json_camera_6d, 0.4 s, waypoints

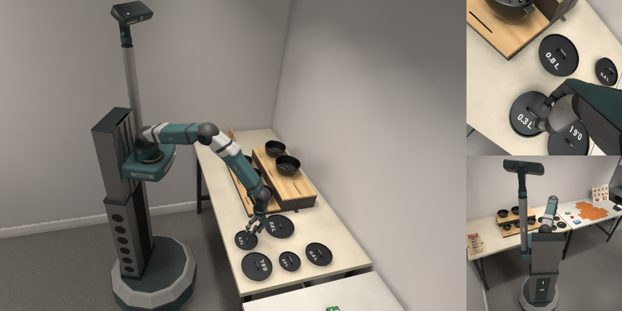R 81 365 1381, -61 73 31, 75 41 52, 8, tips 15 30 124, 16 63 125, 6 44 74. Base. Camera 1151, 7 -82 -57
{"arm": {"position": [0.081, 0.365, 1.381], "rotation": [-0.259, -0.548, 0.795, 0.748, 0.407, 0.524], "gripper": 0.008, "thumb": [0.015, 0.030, 0.124], "index": [0.016, 0.063, 0.125], "middle": [0.006, 0.044, 0.074]}, "base": [0.000, 0.000, 0.000]}

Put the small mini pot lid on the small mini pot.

{"arm": {"position": [0.078, 0.380, 1.391], "rotation": [-0.235, -0.550, 0.801, 0.753, 0.418, 0.508], "gripper": 0.008, "thumb": [0.015, 0.030, 0.124], "index": [0.016, 0.063, 0.125], "middle": [0.006, 0.043, 0.075]}, "base": [0.000, 0.000, 0.000]}
